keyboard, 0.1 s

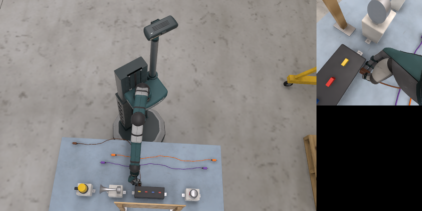R -27 2226 345, 58 76 -30, -80 60 -3, 10, tips 13 30 124, 24 55 125, 7 54 125. Base. Camera 3116, 5 91 41, 100 -5 0

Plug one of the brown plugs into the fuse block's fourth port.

> s3 x10
